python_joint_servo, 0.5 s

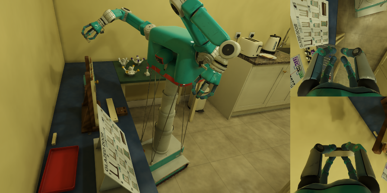R joints 63 99 -48 127 61 -66 -18, 492 -419 1255, 79 -15 -59, 23 97 7, 21, tips 0 -17 122, 18 0 122, 0 18 122, -18 0 122. L joints 141 16 117 135 -112 -72 -76, 272 441 1200, 30 -15 -94, -81 -56 -17, 19, tips 0 16 123, 17 0 123, 0 -16 123, -17 0 123. Torso joints 552. Base. Camera 834 825 1585, -49 -68 -55, -84 54 7
right.servo_j([1.105, 1.729, -0.831, 2.210, 1.067, -1.144, -0.321])
right.gripper.move(0.021)
right.move_thumb(0.000, -0.017, 0.122)
right.move_index(0.018, 0.000, 0.122)
right.move_middle(0.000, 0.018, 0.122)
right.move_ring(-0.018, 0.000, 0.122)
left.servo_j([2.465, 0.271, 2.049, 2.353, -1.952, -1.264, -1.319])
left.gripper.move(0.019)
left.move_thumb(0.000, 0.016, 0.123)
left.move_index(0.017, 0.000, 0.123)
left.move_middle(0.000, -0.016, 0.123)
left.move_ring(-0.017, 0.000, 0.123)
torso.move(0.552)
base.move(0.000, 0.000, 0.000)

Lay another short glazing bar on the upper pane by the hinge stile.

right.servo_j([1.071, 1.338, -0.878, 2.309, 0.545, -1.314, 0.123])
right.gripper.move(0.006)
right.move_thumb(0.000, -0.003, 0.114)
right.move_index(-0.003, 0.000, 0.110)
right.move_middle(0.000, -0.005, 0.109)
right.move_ring(0.003, 0.000, 0.110)
left.servo_j([2.465, 0.270, 2.047, 2.348, -1.956, -1.267, -1.313])
left.move_index(0.018, 0.000, 0.123)
left.move_middle(0.000, -0.017, 0.123)
torso.move(0.551)
base.move(-0.001, 0.000, -0.003)
